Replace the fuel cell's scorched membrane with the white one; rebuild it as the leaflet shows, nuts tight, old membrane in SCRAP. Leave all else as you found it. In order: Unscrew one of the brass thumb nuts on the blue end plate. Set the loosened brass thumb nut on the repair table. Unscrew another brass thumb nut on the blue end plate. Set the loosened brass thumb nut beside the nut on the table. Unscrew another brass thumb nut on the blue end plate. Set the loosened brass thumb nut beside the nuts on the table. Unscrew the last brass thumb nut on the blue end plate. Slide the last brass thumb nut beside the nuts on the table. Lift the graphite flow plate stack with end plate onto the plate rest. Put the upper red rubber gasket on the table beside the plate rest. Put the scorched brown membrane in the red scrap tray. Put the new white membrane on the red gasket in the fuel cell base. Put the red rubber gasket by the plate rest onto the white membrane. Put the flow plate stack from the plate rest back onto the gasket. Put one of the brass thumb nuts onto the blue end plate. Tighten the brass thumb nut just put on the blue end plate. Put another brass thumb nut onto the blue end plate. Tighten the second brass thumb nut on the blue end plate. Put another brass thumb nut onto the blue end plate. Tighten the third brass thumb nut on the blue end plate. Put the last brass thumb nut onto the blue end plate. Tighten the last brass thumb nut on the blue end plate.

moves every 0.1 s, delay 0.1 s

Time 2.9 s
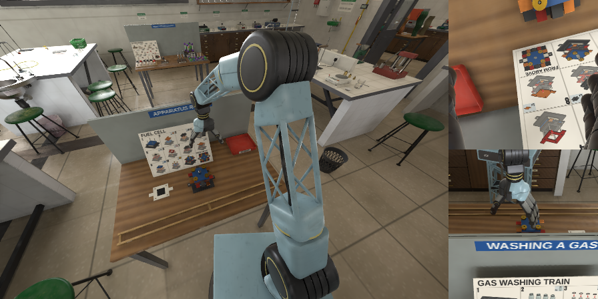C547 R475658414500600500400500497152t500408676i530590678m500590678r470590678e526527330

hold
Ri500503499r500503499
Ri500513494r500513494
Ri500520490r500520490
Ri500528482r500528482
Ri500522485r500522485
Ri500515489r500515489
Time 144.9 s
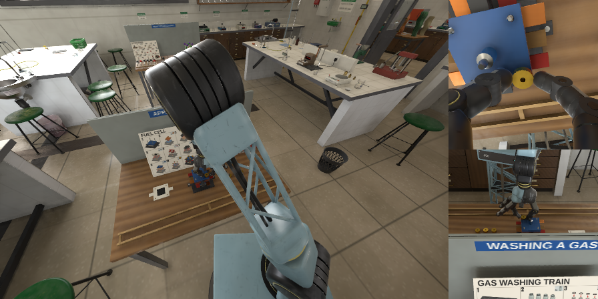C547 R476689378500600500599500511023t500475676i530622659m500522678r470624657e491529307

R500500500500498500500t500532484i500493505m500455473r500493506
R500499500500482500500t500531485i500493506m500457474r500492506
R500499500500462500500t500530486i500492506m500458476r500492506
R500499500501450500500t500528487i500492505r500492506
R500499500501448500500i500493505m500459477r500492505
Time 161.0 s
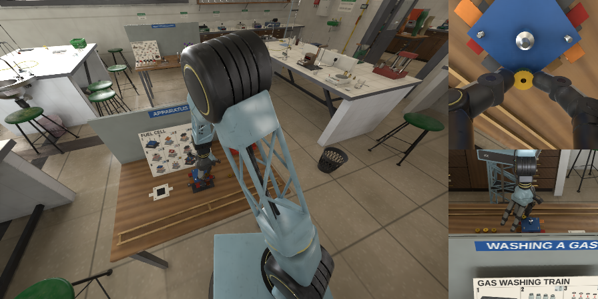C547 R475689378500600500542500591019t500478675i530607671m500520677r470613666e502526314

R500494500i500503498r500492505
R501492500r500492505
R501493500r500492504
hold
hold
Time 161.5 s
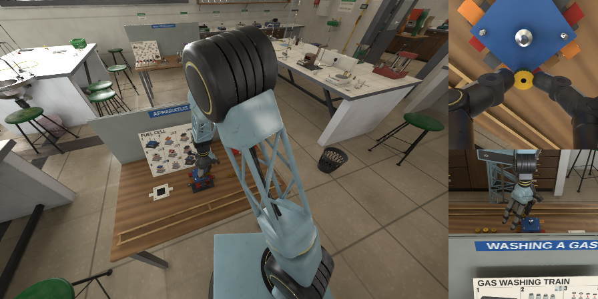C547 R476686378500600500542500591019t500478675i530606672m500520678r470601674e503525313

R500499500m500486495r500496501
hold
hold
R512499504500491500500
R525500509500483500500
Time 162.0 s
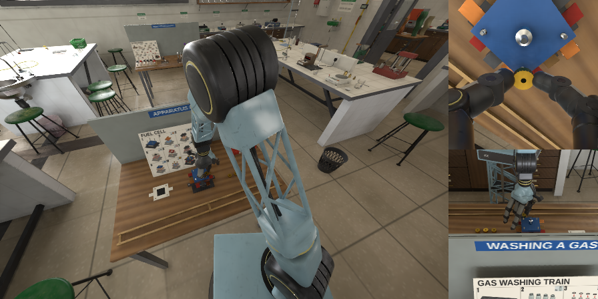C547 R476686378500600500541500591019t500478675i530606672m500520678r470594676e503525313

R537506515500479500500
R542516517500479500500
R541528516500479500500
R536535514500479500500
R525537510500480500500
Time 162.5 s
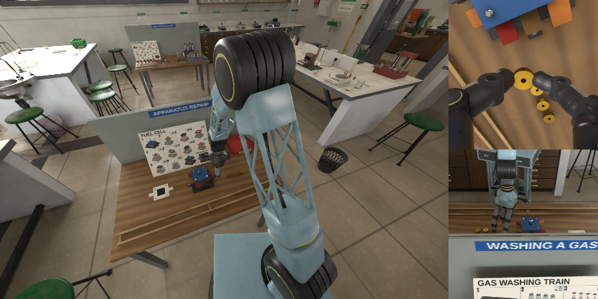C547 R495694386500600500503500600019t500478675i530606672m500520678r470594676e514527324

R515534506500480500500
R508526502501479500500
R503518501501480500500
R500513500500488500500
R500511500
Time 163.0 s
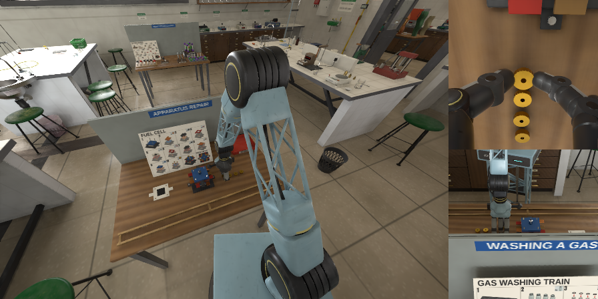C547 R501709388500600500467500594019t500478675i530606672m500520678r470594676e519535339

R500508500
R500504500
R500501500501500500500
Rt500506498i500502499m500489496
Rt500502499i500501500m500496499
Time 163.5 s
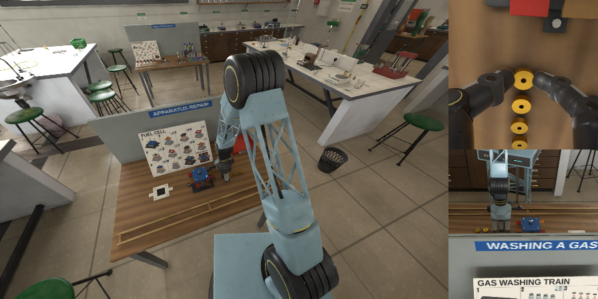C547 R501712388500600500466500594019t500478675i530606672m500520678r470594676e518538341

R500501500500501500500t500499500m500501500
hold
Rt500499500
Rt500498500m500501500
Rt500495500i500502499m500503500r500502499
Rt500492501i500507495m500506500r500511495
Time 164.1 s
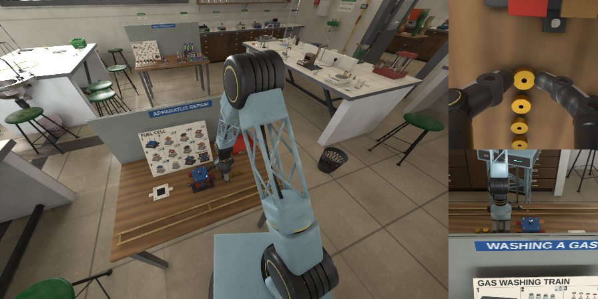C547 R501712388500600500466500594022t500477675i530605672m500522678r470594676e518538341

Rt500491501i500512492m500507500r500516491
Rt500492501i500512491m500506500r500521488
R500497500t500493501i500512490m500502500r500519487
R500491499t500493501i500509493m500501500r500514490
R500482499t500494500i500509492m500503500r500508493
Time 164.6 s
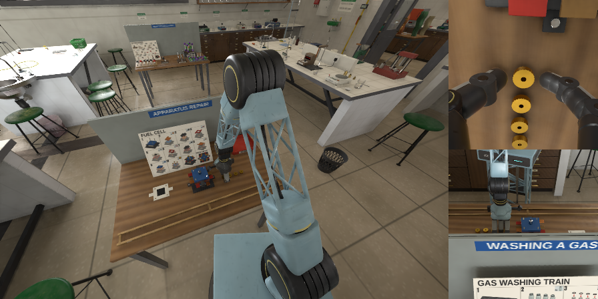C547 R501711388500600500466500594038t500468676i530617664m500529678r470618662e518537341

R499475500t500494500i500505496m500507500
R495468499t500492500i500503497m500510500r500502498
R489462499t500491500m500511500r500502499
R482460497t500489500m500512500
R477462497t500488500m500512500
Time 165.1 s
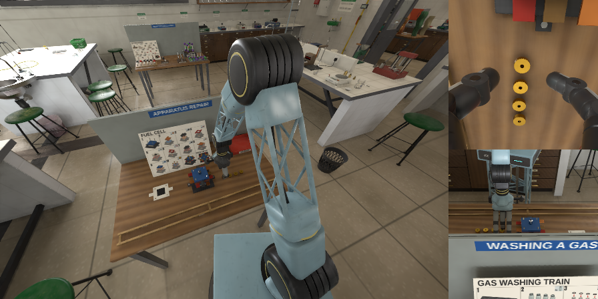C547 R498695388500600501466500594058t500458676i530624658m500540678r470625657e520529331

R470468496t500487500m500512500
R464473495t500487500m500512500
R460479494t500487500m500512500
R458485494t500487500m500512500
R460491494t500487500m500512500
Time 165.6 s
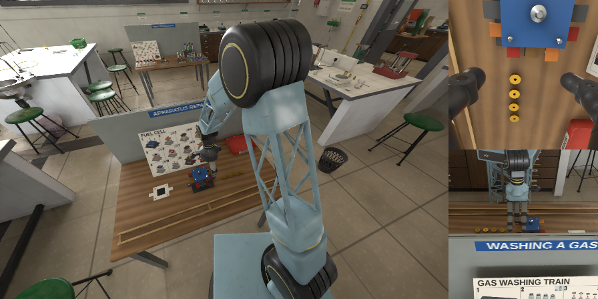C547 R480680385500600500467500594093t500441676i530624657m500557678r470625657e517523319

R465496495t500488500m500512500
R473500497500499501500t500487500m500512500
R483504497t500487500m500512500
R492504498t500487500m500511500
R497502499t500488500m500511500
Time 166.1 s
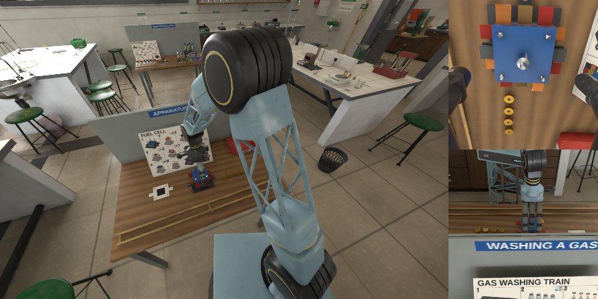C547 R465679383500600500466500594129t500423677i530624657m500576678r470625657e510525318

Rt500489500m500511500
Rt500491500m500510500
Rt500493499m500506500
hold
hold
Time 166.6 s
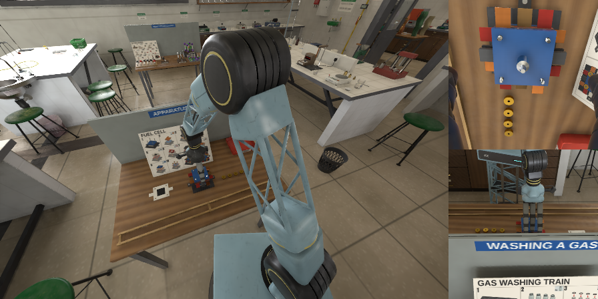C547 R465679383500600500466500594152t500409676i530624657m500591678r470625657e510525318

Rt500499500
hold
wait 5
R500501500m500499500
R500510500t500501500m500498500
R499520500t500508503i500497502m500488504r500498502
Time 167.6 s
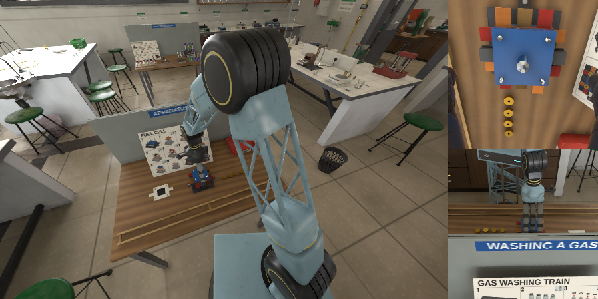C547 R465680383500600500466500594152t500407676i530624657m500590678r470625657e510525318

R499526501t500501500i500501500m500499500r500499500
R499526500t500505502i500500501m500492503
R499525500t500513504i500496503m500480504r500497503
R500524500t500501500i500500501m500500499r500503497
R500518500t500506502i500498502m500491502r500502498
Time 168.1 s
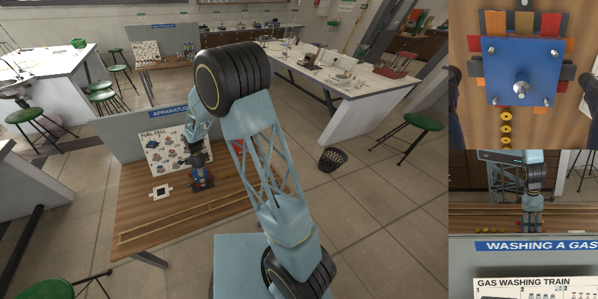C547 R464693383500600500466500594135t500416679i530621660m500575683r470620661e505531325

R501511499t500492496i500503497m500514495r500504496
R500506500t500494497i500504496m500512496
R500503500t500493496i500504496m500513495
Rt500497498i500505496m500504498
Rt500502500m500497500
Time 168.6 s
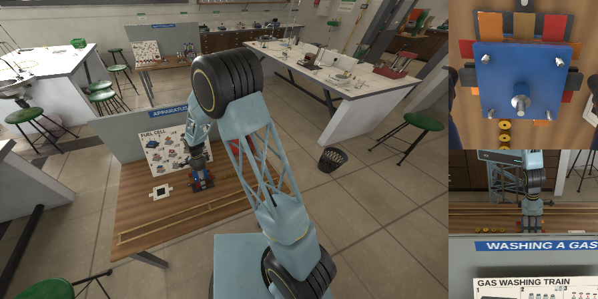C547 R464698383500600500466500594152t500409675i530620661m500591677r470624657e503534328

Rt500507501m500492501
Rt500510501m500490501
Rt500511500m500494500
Rt500499500m500495500
Rt500498500m500499500
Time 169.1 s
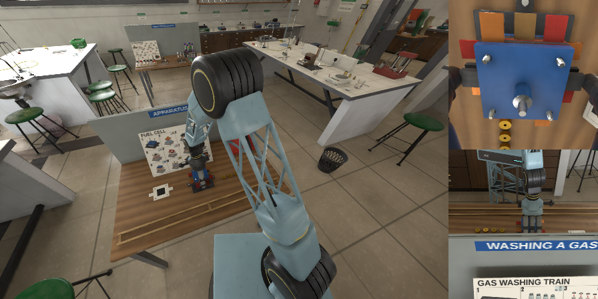C547 R464698383500600500466500594141t500417675i530625657m500581678r470624657e503534328

Rt500513504i500498502m500474504r500497503
Rt500532506i500494505m500450502r500493506
Rt500545504i500493506m500432495r500493506
Rt500544504i500492506m500433495r500492506
Rt500545502i500492506m500432493r500492506
